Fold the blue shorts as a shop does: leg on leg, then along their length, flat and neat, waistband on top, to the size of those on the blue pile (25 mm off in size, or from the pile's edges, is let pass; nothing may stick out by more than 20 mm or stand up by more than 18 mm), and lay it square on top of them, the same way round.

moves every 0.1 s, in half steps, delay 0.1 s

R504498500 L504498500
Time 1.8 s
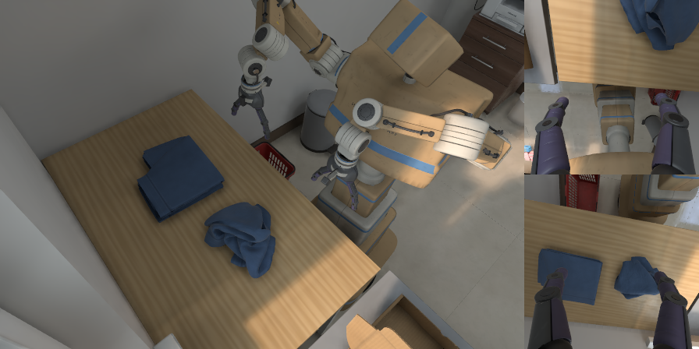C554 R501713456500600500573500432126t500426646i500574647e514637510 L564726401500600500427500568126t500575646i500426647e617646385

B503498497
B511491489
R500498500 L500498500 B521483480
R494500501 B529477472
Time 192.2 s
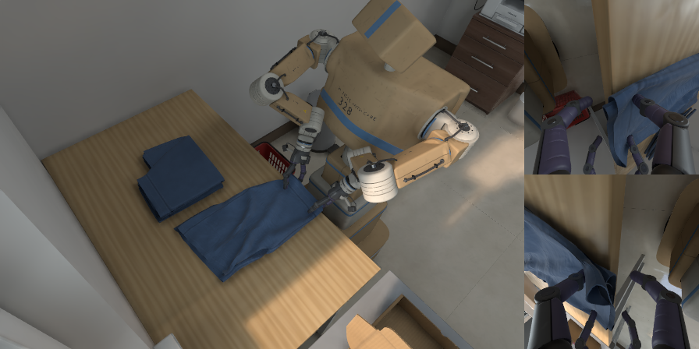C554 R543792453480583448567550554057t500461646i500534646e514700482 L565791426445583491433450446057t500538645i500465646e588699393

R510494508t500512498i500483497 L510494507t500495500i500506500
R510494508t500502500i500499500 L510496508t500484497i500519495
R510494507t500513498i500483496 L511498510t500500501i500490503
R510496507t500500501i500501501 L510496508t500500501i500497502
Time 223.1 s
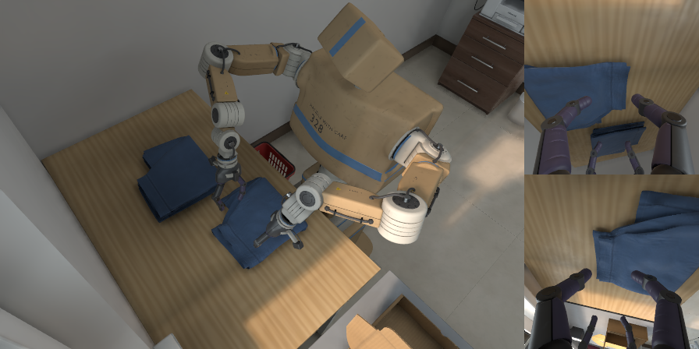C554 R487753408506595468573517566059t500462646i500537647e474674482 L515753376469595509427483434059t500538646i500462647e585673350

hold
hold
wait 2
R503496501
L499496503
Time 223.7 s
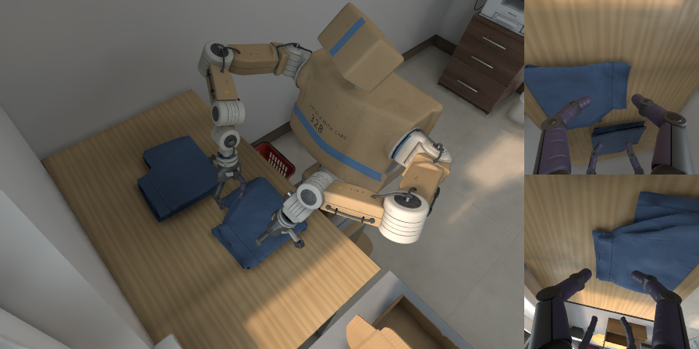C554 R487753408507595469573517566059t500462646i500537647e474674483 L516753376470595510427483434059t500538646i500462647e586672350

R502498499
hold
hold
hold
R509496520t500499500i500501500 L515498513t500501500i500499500
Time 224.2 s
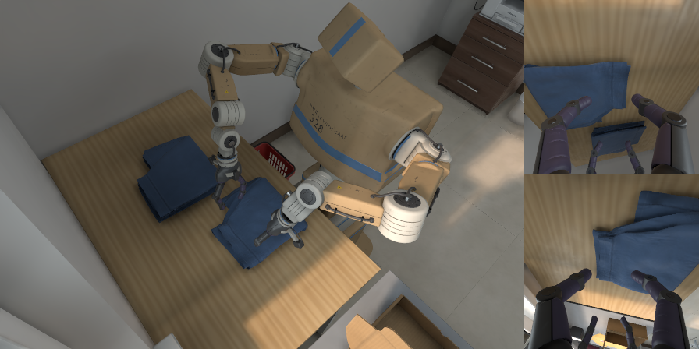C554 R487753408507595469573517566059t500462646i500537647e474674482 L515753376470595510427483434059t500538646i500462647e586672350

R518496538500502500500t500498500i500502500 L526498523t500502500i500498500
R523496545502502499500 L531498530502500499500
R522498543t500498500i500502500e491494524 L531498530t500502500i500498500
R519498542501502497500e492492526 L533498529501502497500
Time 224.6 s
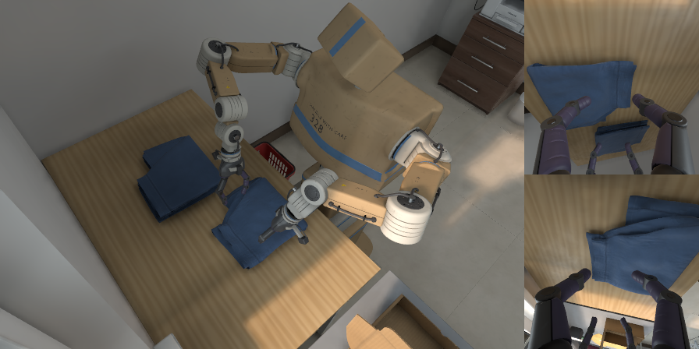C554 R490753414506595469573517566062t500460646i500539647e472673487 L519753380470595510427484434062t500540646i500461647e587672349

R519498542t500498500i500502500e490496527 L532498527501502497500i500498500
R522498543503500497500t500499500 L532498527t500501500
R520498539504500498500 L530498526502502499500i500499500
R514498525 L519498518
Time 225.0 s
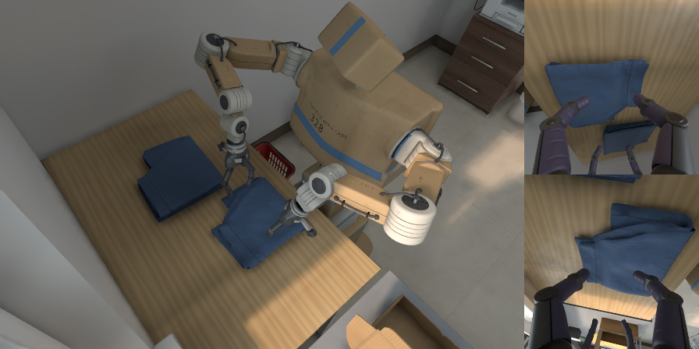C554 R494753423508595469574515565065t500459646i500540647e470672493 L526753386471595511426485434065t500541646i500459647e589671348

R507496510 L508498507
hold
hold
hold
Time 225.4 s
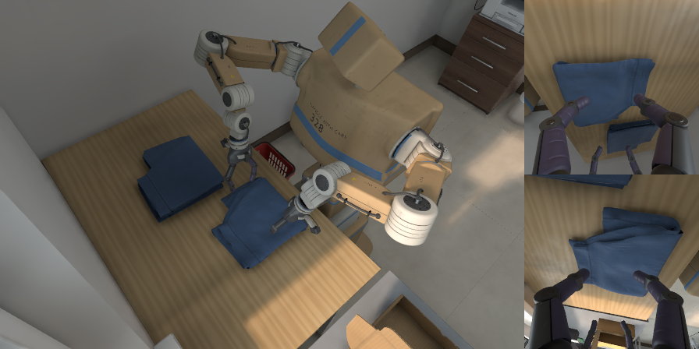C554 R495753426508595470574514565065t500459646i500541647e470672495 L528753388471595512426485435065t500541646i500459647e589671348

hold
R516508517502502499500i500501500 L518508516499500498500
R533520533t500499500 L534518531500500496500t500501500i500499500
R541524541504502500500 L540522539500502496500
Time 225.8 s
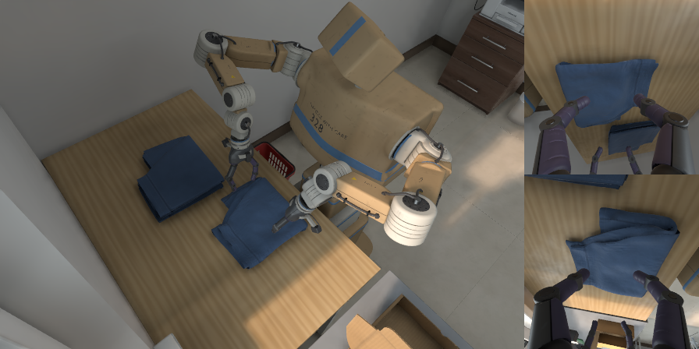C554 R497754428508595471575513565066t500459646i500541647e470672495 L531755390472595512426486435065t500541646i500459647e589671348

R542522542i500501500 L540522539500502496500e486504509
R541522541504502500500 L539524537499502494500
R540522539505502497500t500499500i500501500 L539522537t500501500i500499500
R540524539505502497500 L540522539500502496500
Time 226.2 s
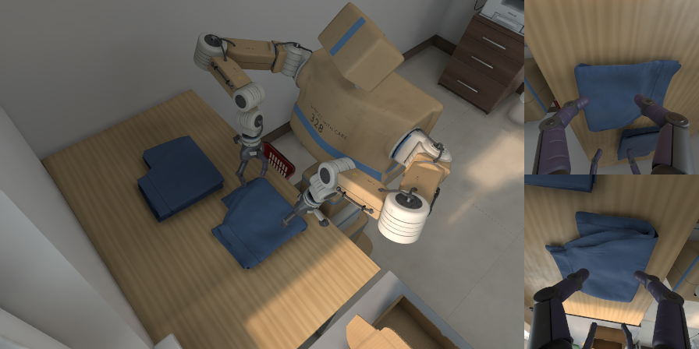C554 R506760437507596474576512564067t500458646i500541647e469674495 L539760398476596512424489436067t500542646i500459647e586672350

R541524541506502499500i500501500 L539522537500502496500
R541522541 L539524537499502494500
R541522541504502500500t500499500i500501500e502506481 L539524537499500494500t500501500i500499500
R541524541505502497500e507508477 L539522537500500496500
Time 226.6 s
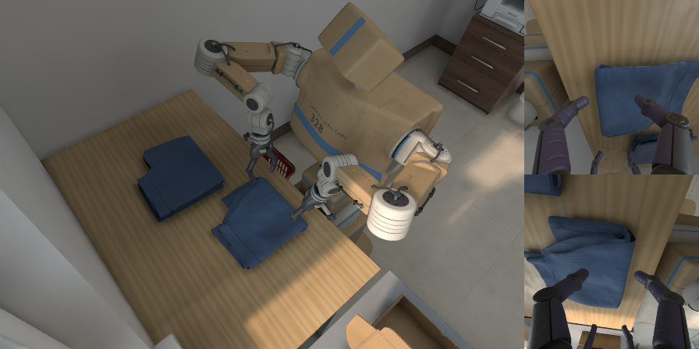C554 R514765445508597477577509563068t500457646i500542647e469677491 L547765406479597512423491436068t500543646i500458647e581675353

R539522537 L536520536500502496500
R524512524502500499500 L524512524
R509502509 L510504508
hold
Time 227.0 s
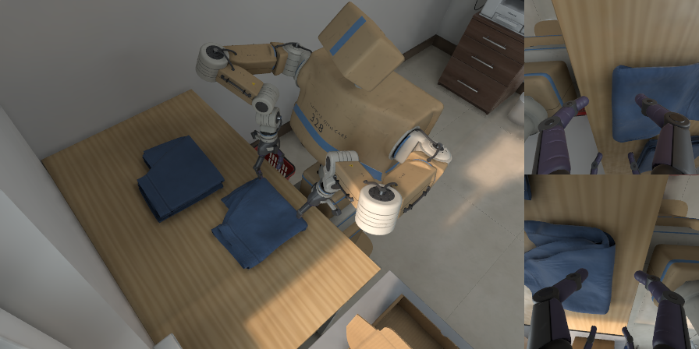C554 R520769452508597479577507563069t500457646i500542647e471678487 L553769412482598512423493437069t500543646i500457647e575677357

hold
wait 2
L500496500
R499498498 L499496498 B499500500
R498498496 L497498497 B497500500
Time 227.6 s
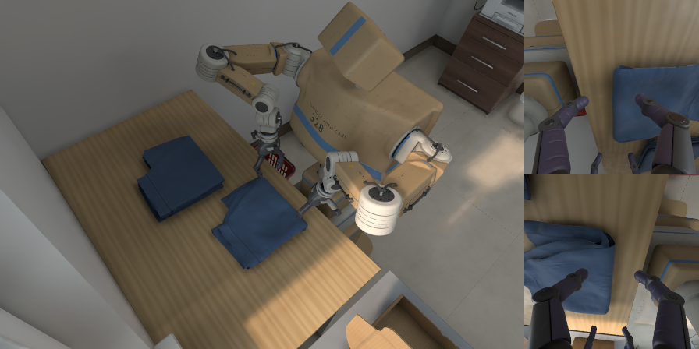C554 R520769451508597479577507563069t500456646i500542647e471678487 L553769411482598512423493437069t500544646i500457647e575677357

R496498495 L496498495 B495500500
R494496492 L494498492 B494499500
R491498491 L490498489 B492499500
R488498488 L488498488 B490499500
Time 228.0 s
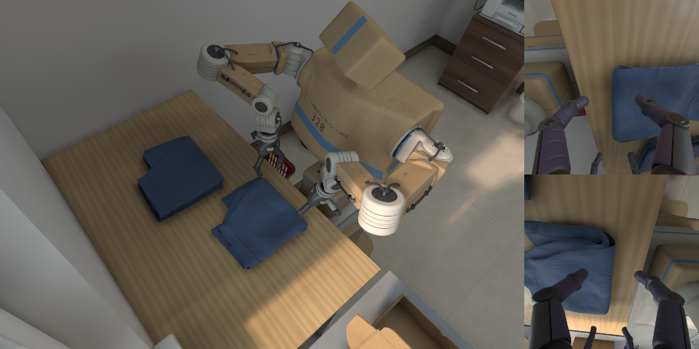C554 R520769451508597479577507563069t500456646i500542647e472679489 L552769411482598512423493437069t500544646i500457647e577677357

R487498486 L488498488 B489499499
R486496484 L487498486 B489499499
R484498483 L483498482 B487499500
R480498481 L482498480 B486499500
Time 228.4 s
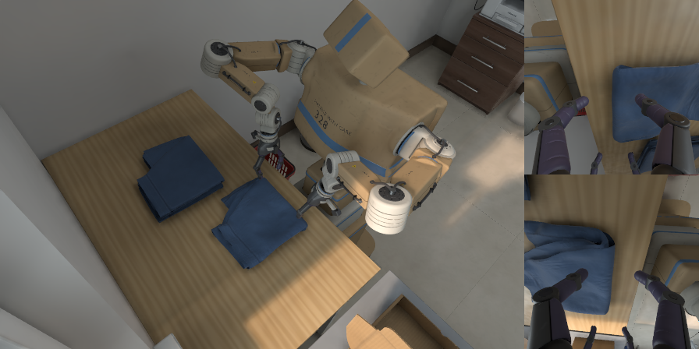C554 R520769451508597479577507563069t500456646i500542647e474679494 L552769411482598512422493437069t500544646i500457647e582678358

R483496482 L483496482 B485499500
R480496481 L480496481 B484499499
R479498479501500502500 L477498480 B484498499
R479498479 L477498480e506498495 B484498500
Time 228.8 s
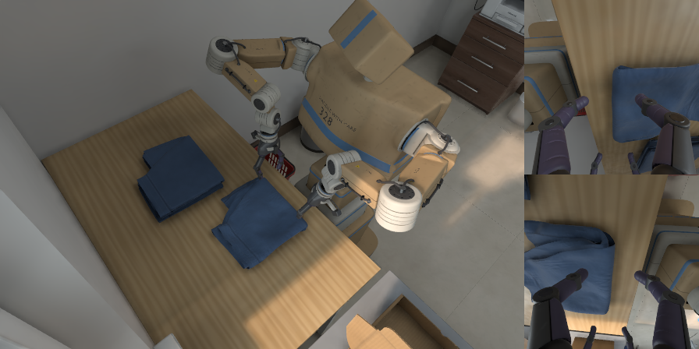C554 R520769451509597479577507563069t500456646i500542647e478680499 L552769411482598512422494437069t500544646i500457647e589679361

R477498478 L477498478 B483499500
R477498478 L479496479 B483499499
R478498477 L478498477 B483499499
R479496479 L479498479 B483498500
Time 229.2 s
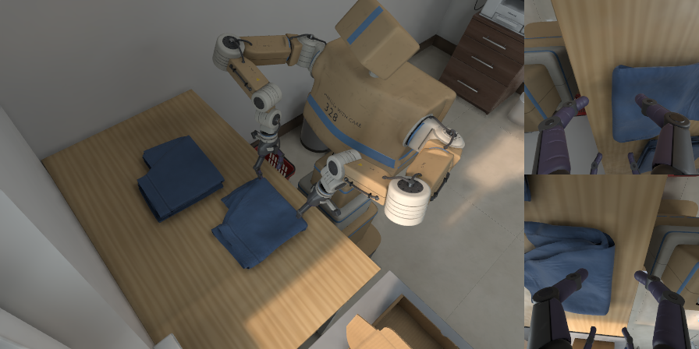C554 R520769452508598480577507563069t500456646i500542647e483681504 L552769412482598512422493437069t500544646i500457647e595678365

R479496479 L479498479 B484498500
R480498481 L480496481 B484499500
R480498481 L480496481 B485499499
R483498482 L482498480 B486499499
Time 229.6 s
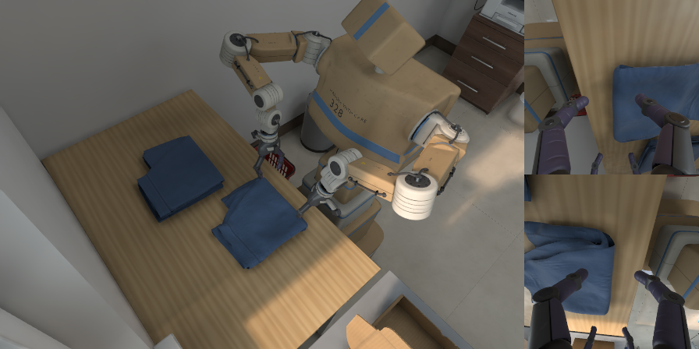C554 R520769452508598480578507563069t500456646i500542647e488681508 L552769412482598512422494437069t500544646i500457647e600679369

R484496483 L484498483 B487499500
R484498485 L485498487 B488499500
R485498487 L487498486 B489499500
R489498490 L490496489 B491499500
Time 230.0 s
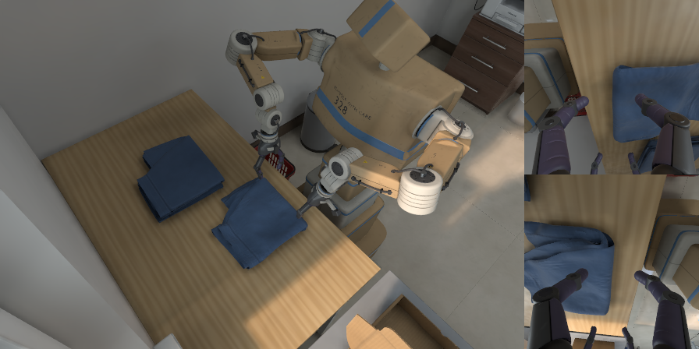C554 R520769452508598480578507563069t500456646i500542647e493681511 L552769412482598512422494437069t500544646i500457647e604680373

R491496491 L491496491500498500500 B493499500
R494496492 L492498493 B494499500
R496498495 L494498496 B495500500
R497498499 L499498498
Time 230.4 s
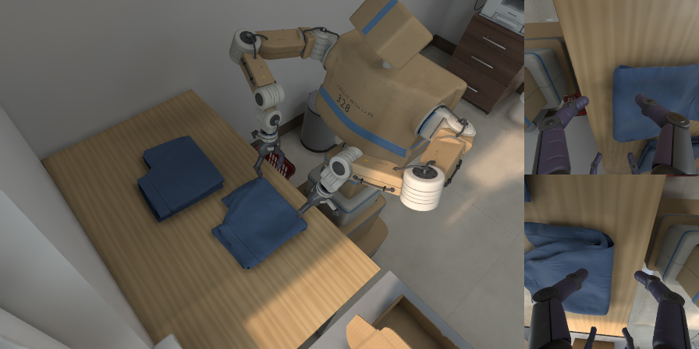C554 R520769452508598480578507563069t500456646i500542647e496682513 L552769412482598512423494437069t500544646i500457647e606680375

R500496500 B499500500
L500498500
hold
hold
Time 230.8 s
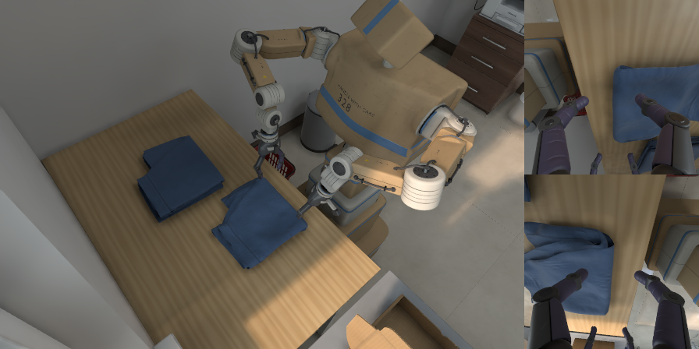C554 R520769452508598479578507563069t500456646i500542647e496682513 L553769412482598512423494437069t500544646i500457647e607680376

R503498501 L503496501
hold
hold
R502508499504500500500t500499500i500501500 L501508497508500503500i500499500
R501518497506500499500i500502500 L497518495517500508500t500501500i500498500
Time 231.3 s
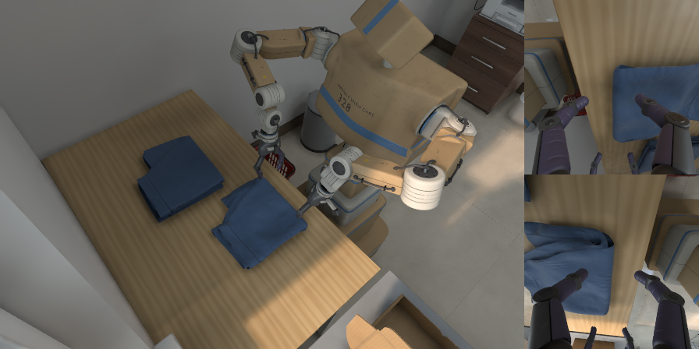C554 R520769452508598479578507563069t500456646i500542647e496682513 L552769412482598512423494437069t500544646i500457647e607680376

R499522494508500498500 L498524492519500509500
R500520496509500500500t500498500i500502500 L498524492519500509500t500502500i500498500
R501520497509500500500 L499522494519502509500
R500522496508500498500t500499500 L499522494518502509500
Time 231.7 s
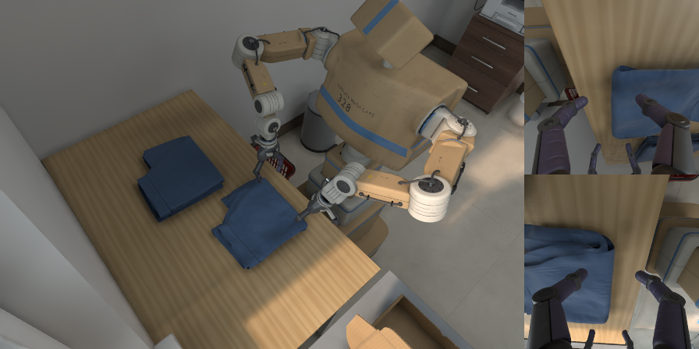C554 R520774451508599485578503563072t500455646i500544647e498684508 L551774411477594525423498436072t500544646i500456647e613687371

R501524497 L499524498511500506500
R501524502 L501524502
R502522504 L502522504
R502522504 L501522502
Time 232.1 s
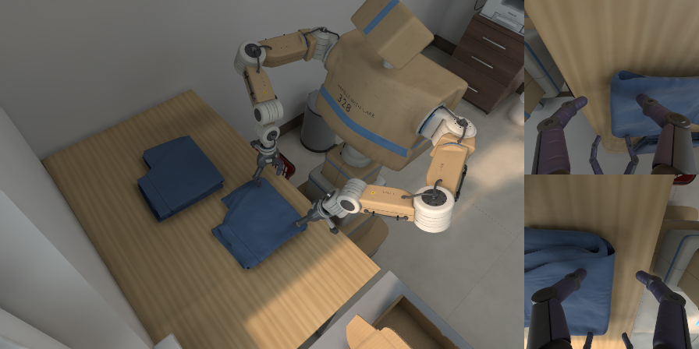C554 R520779450509599489578500563074t500454646i500545647e500687505 L551780410474591533422500437073t500545646i500455647e616693368

R501522502 L501522502
R501520502 L503522501
R501514502 L503514501
R503506503 L503506503
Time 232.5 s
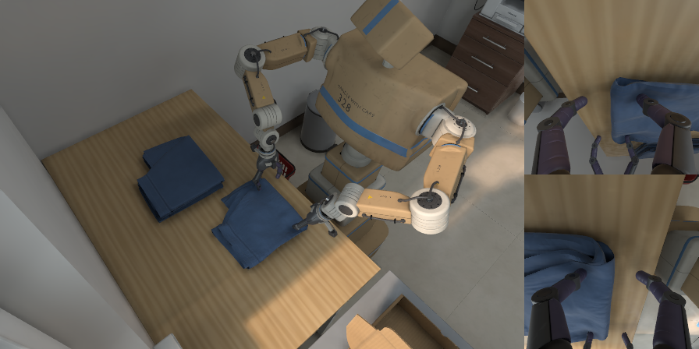C554 R520785450509599489578500563074t500454646i500545647e500691504 L551785410473591533423500437073t500545646i500455647e616696368

R514502511 L515500513
R525500521 L525500521
R533500529 L532500527
R533500529 L535500528t500498500
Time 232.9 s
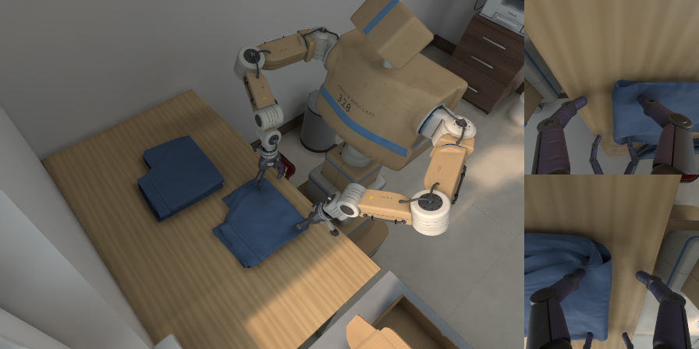C554 R522785452509599488578501563076t500452646i500545647e499692505 L553786412473591532423499437075t500548646i500455647e617697368

R533500529t500503501 L535500528t500497500
R535500528502500499500t500504501 L535498528
R535500528t500505500 L536498530t500496500e504498498
R533500529500500500500 L535500528500500500500t500496500
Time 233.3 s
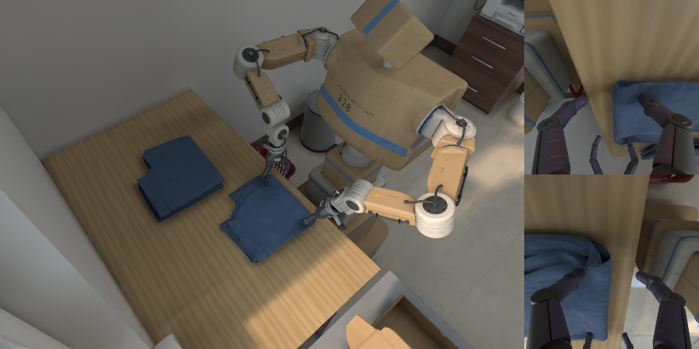C554 R528785457508599488578501563076t500452646i500545647e498692507 L560786417473591532423499437076t500548646i500455647e620698367

R528504527494500507500t500505500 L528504522493500508500t500496500
R523510522488500517500t500504500e508502488 L522510519487500515500t500496500
R522512519485500520500e511508482 L521510517485500520500
R521510517483500521500t500504500e513514476 L521510517483500521500
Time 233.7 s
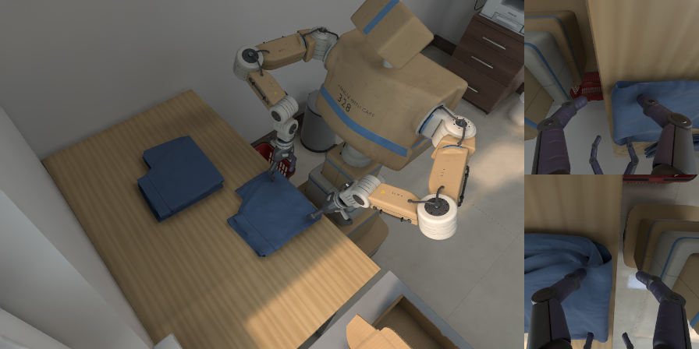C554 R534787462502599483577509563074t500454646i500545647e499692506 L565787421467590528423491437074t500546646i500455647e621699366

R521512517483500521500e520516467 L521512517481502522500
R519512518483500521500t500502500 L519512518483500521500i500501500
R517508514487500519500t500508499i500489499 L517508514484500518500t500492500i500511500
R514506511488500517500t500505500i500496500 L514506511488500517500t500495500i500504500
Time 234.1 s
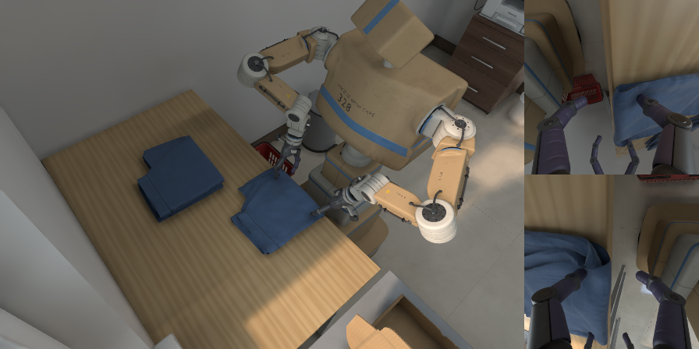C554 R537789464486595471574529560074t500454646i500545647e503695499 L568789424453587516426471439074t500546646i500455647e623705366

R511504510489500514500t500512499i500484498e544508453 L511504510490500516500t500488499i500516498
R511504510489500514500t500505500i500499500e552504445 L510504513489500514500t500496500i500501500
R511502510491500513500t500510499i500486498e559506446 L509502515490502516500t500490499i500514498
R510502508492500510500t500502500i500499500e552510456 L511502510489500514500t500499500i500501500
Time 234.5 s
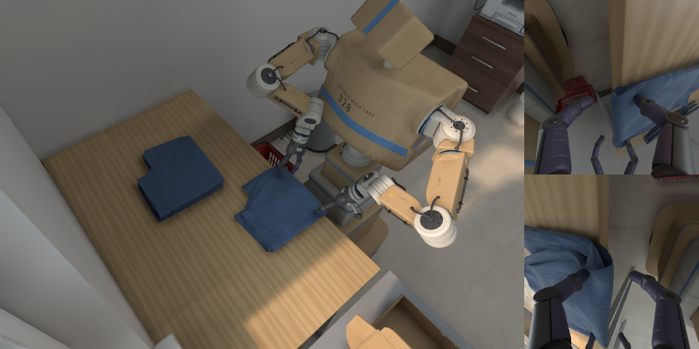C554 R539790466476590462570543557057t500459646i500533646e513697488 L570790426443582509430457443057t500540646i500467646e626713366

R506500504494500507500t500508500i500490499e536502472 L507500501t500494499i500507499
R501496502t500501501i500501501 L502498499496500502500t500499500i500499501
R498496501t500507500i500493500e501486497 L496496500498500501500t500493500i500507500
R498496501t500504500i500504501e502484499 L496496500t500496501i500498501
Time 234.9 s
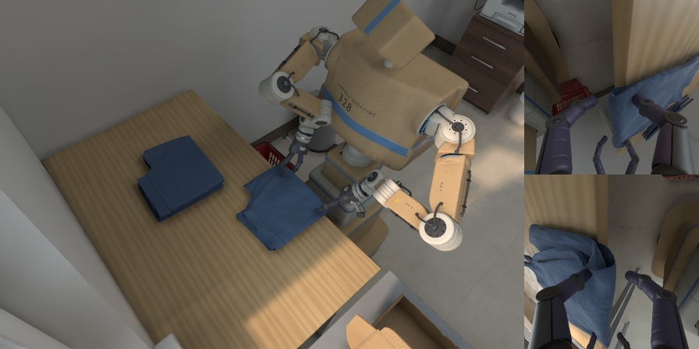C554 R540790466471586459568549555049t500462646i500528645e521697481 L572790426438579505433450445050t500538645i500471645e633720367

R498496501t500505500e498486501 L497494499t500495501
R498496501t500505499i500494499 L497496499t500495500i500498501
R498496501t500516496i500476493 L497496499t500495500
R498496501t500505500i500497500 L497496499t500494498i500510498
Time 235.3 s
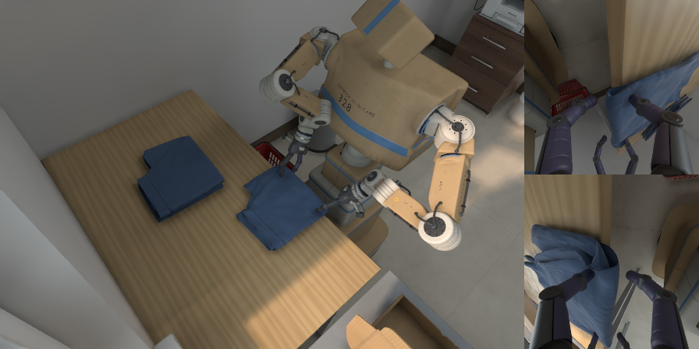C554 R539790466471586459568549555045t500467646i500529646e522694481 L571790426438578504433450445046t500534646i500471646e632719367

R498496501t500503501i500505502 L497496499t500483495i500526491
R498496501t500506500i500495500 L497496499t500495500i500504500
R498494501t500517495i500476491 L497496499t500498501
R497496499t500519493i500470487 L498496501t500494499i500505500
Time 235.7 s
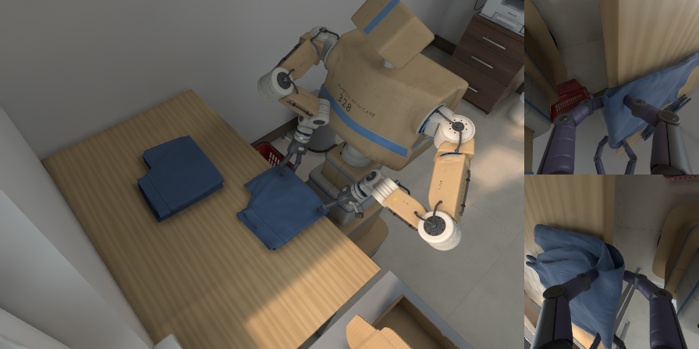C554 R538789465471587459568549555032t500474645i500522646e520694482 L570789425438578504433450445021t500524644i500486642e631718366

R497496499t500528488i500465479 L496496500t500480493i500528487
R498496501t500522491i500477488 L496496500t500469485i500544473
R499496503t500519493i500483492 L497496499t500470485i500538475
R498498501t500521491i500481490 L498498501i500530481
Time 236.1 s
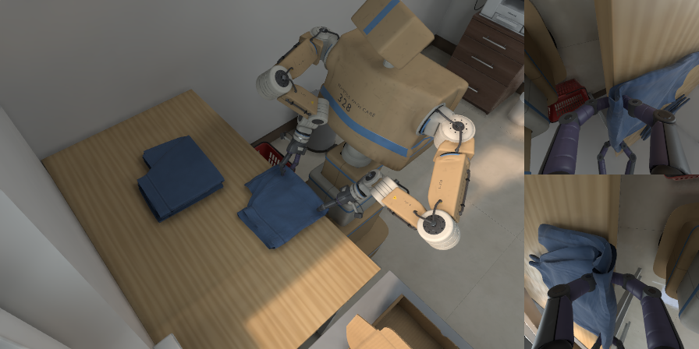C554 R537788464471586459568549555004t500482643i500502639e519693483 L569788424438578504433450445007t500519644i500495640e630716366

R498498501t500527487i500474483 Lt500471485
R498496501t500528486i500472481 L501498502t500470485i500528482
R499496503t500529485i500470480 L500496500
R501496502 L498496501i500528481
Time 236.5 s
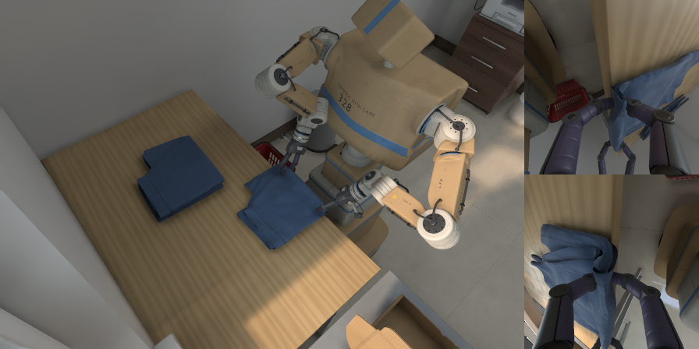C554 R536787464471586459568549555003t500482644i500502639e518692484 L568788424438578504433450445003t500518644i500498639e629715366

R501496502 L498494501t500470484i500529480
R499494503t500530484i500470479
R499494503 L498494501
R501494502 L498494501i500530480
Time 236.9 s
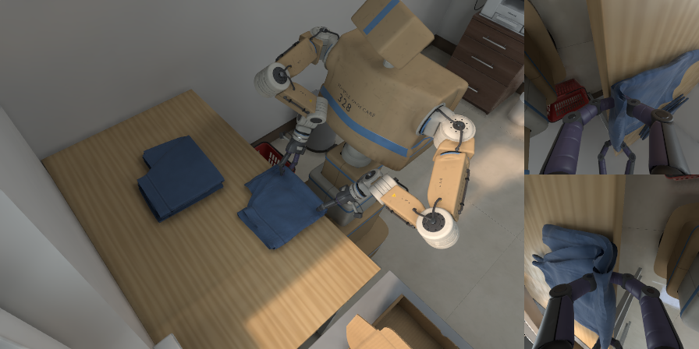C554 R536787464471587459568549555002t500483644i500501640e518691484 L568787424438578504433450445002t500517644i500498639e628714366

R501494502
L501496502
Lt500469483
hold
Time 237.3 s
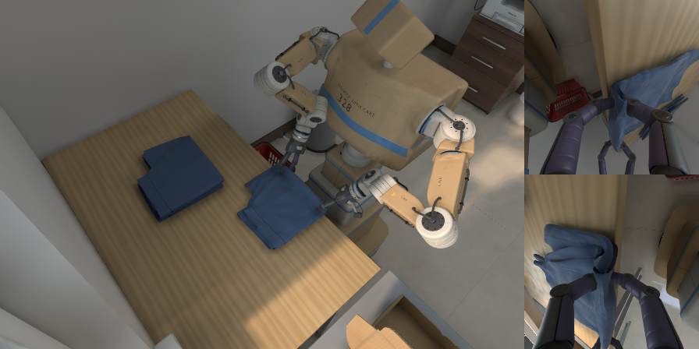C554 R536786463471587459568548555002t500483644i500501640e517690484 L568786424438578504433450445002t500518644i500499639e627713366

Li500530479
hold
R501496502
R497488499 L496488500
R492478497498500501500e497468503 L492476497
R491472495e504456500 L490472493
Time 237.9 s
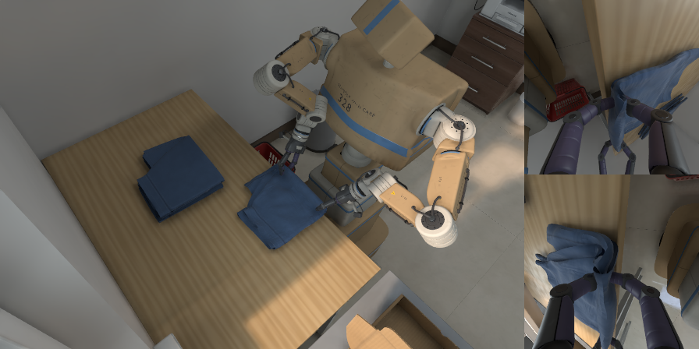C554 R535785463471587459568549555002t500483644i500501640e517689485 L567785423438578504433450445002t500517645i500498640e626712366

R490470492499500503500e499462507 L490468492
R482456484497500503500e484456523 L480454485498500501500
R470440479495500504500 L470438479495500504500
R468432478495500504500 L467432476495500504500e489424501
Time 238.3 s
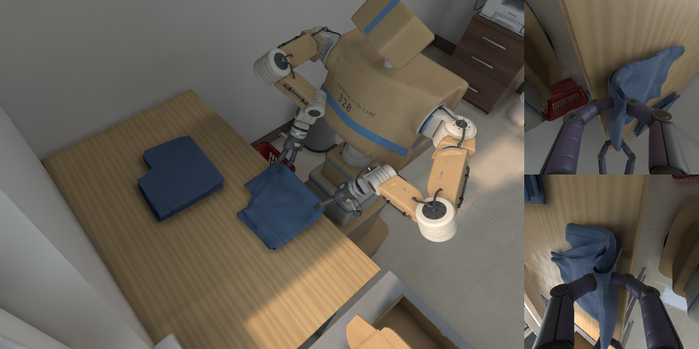C554 R532777460470585457567551554002t500483644i500501640e517680486 L564777420437578504433449446002t500517645i500498640e622702366

R468432478496498506500 L467432476495500504500e496428502
R469432475496498506500 L467432476495500504500e506436504
R468432473495500504500 L467432476495500504500e512440503
R466432474495500504500 L466430474495500504500
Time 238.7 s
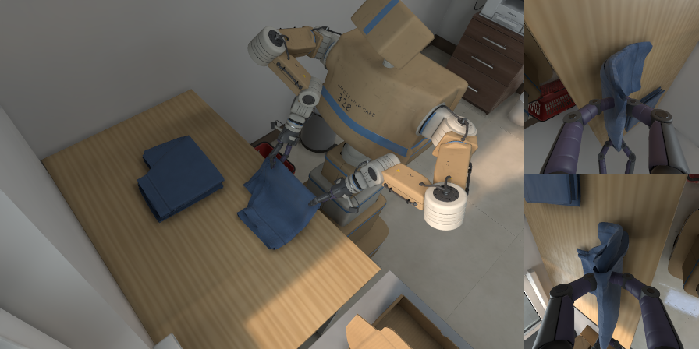C554 R524763454467583455564555553002t500483644i500501640e513668495 L556763414435576501435445447002t500517645i500498640e621687366

R467432476495500504500 L467432476496500506500
R467432476495500504500 L467432476496500506500
R467432476494500507500 L467432476496500506500
R467432476494500507500 L467432476496500506500
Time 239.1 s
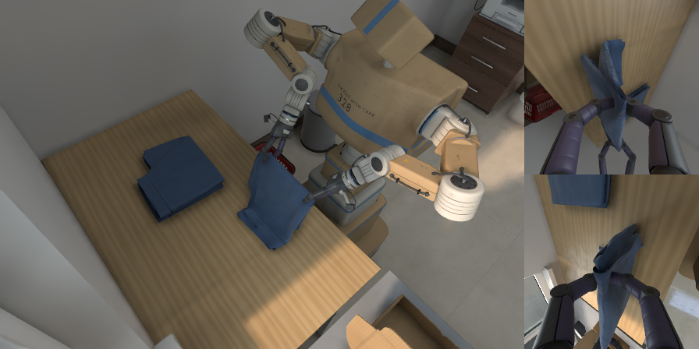C554 R517748448464580452563559551002t500483644i500501640e509659505 L549748408432573499437441449002t500517645i500498640e624676367

R469432475496500506500 L469432475494500505500
R472436478494502505500 L472434478494500507500
R474438481494502507500e506476523 L474436481494500507500e512470508
R476438482494500507500e508476523 L476438482494500507500e510470508
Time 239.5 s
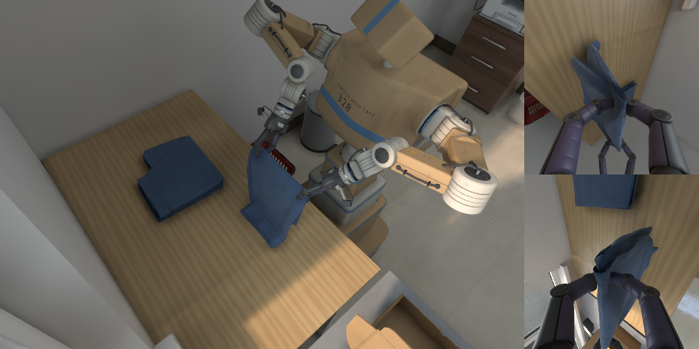C554 R511736443461578450561562550002t500483644i500501640e509654512 L543737403430571497439438451002t500517645i500498640e628670368

R477438484494500507500e507480519 L476438482494500507500
R476438482493500508500e504484518 L476438482494500507500
R476440482493500508500e505486515 L476440482494500507500
R476438482494500507500 L476438482495498509500
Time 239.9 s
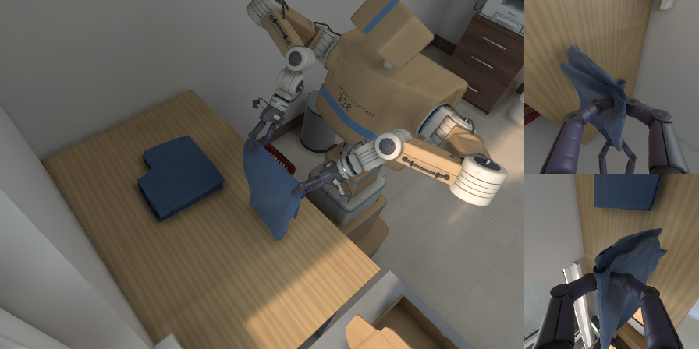C554 R504722438457573447557568547002t500483644i500501640e511649517 L537722398426567494442433454002t500517645i500499640e630664370

R480444485494500507500 L480442485494500507500
R484454490 L486454489495500504500
R491468495497500503500 L491466495497500503500
R495472498497500503500i500469478 L495472498497500503500
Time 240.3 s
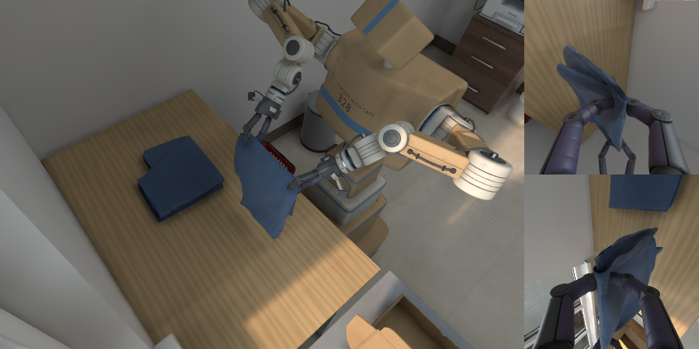C554 R500712434455570445555571545002t500483644i500501640e512646519 L532712395424564492445429456002t500517645i500499640e631660371

R497476499 L497476497
R498484501 L497484499499500503500
R500492500
R501496502
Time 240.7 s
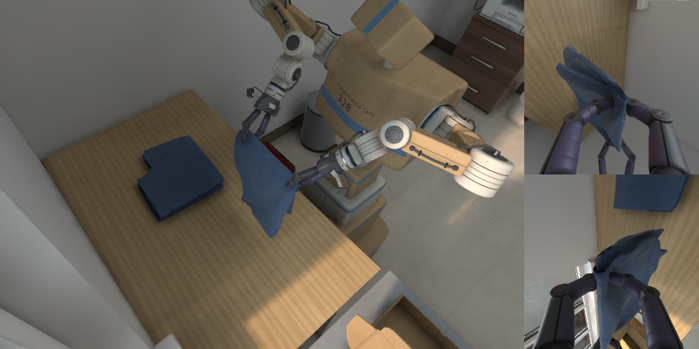C554 R499708434454569444554572544002t500483644i500501640e513645520 L531708394423563492446428456002t500517645i500499640e632659372

hold
hold
hold
hold
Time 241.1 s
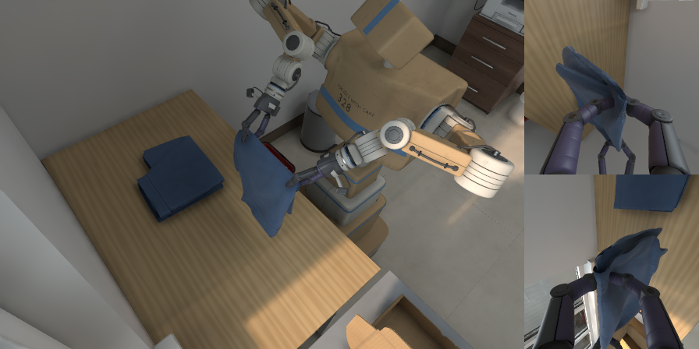C554 R499708434454569444554572544002t500483644i500501640e513645520 L531708394423563492446428456002t500517645i500499640e632659372

hold
hold
L503496503
hold
